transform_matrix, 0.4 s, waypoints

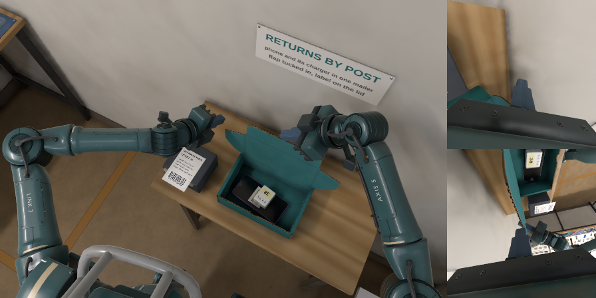R 545 -108 290, 8 64 -76, -99 12 0, 0. L 588 84 162, 73 -32 -60, 55 -25 80, 0. Base. Camera 166 -141 1055, 35 19 -92, 38 -93 -4
right matrix: -0.087 -0.993 0.081 0.545 -0.758 0.119 0.642 -0.108 -0.647 -0.005 -0.763 0.290; gripper: 0.000
left matrix: 0.407 0.549 0.730 0.588 0.913 -0.250 -0.321 0.084 0.007 0.797 -0.604 0.162; gripper: 0.000
base: 0.000 0.000 0.000

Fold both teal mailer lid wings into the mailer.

right matrix: -0.086 -0.993 0.081 0.521 -0.758 0.118 0.641 -0.105 -0.646 -0.006 -0.763 0.276
left matrix: 0.407 0.549 0.730 0.588 0.914 -0.251 -0.320 0.084 0.007 0.797 -0.604 0.162
base: 0.000 0.000 0.001
